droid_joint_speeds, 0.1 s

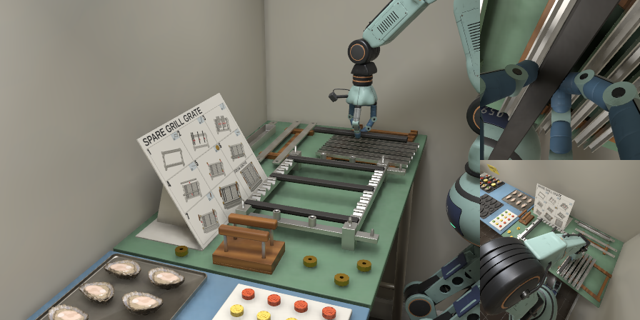R joints 28 2 125 8 45 76, 304 -156 108, 0 3 -100, -32 -95 -2, 11, tips 0 -28 146, 5 4 145, -5 4 145. Torso joints 230. Base. Camera 424 1450 664, 15 -91 -38, -99 -15 -4

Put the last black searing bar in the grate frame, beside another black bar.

[-0.67, 0.00, -0.02, -0.14, -0.04, 0.76, 0.87, 0.000, 0.000, 0.000, 0.000, 0.000, 0.000, 0.000, 0.000, 0.000, 0.000, 0.000, 0.000, 0.00]
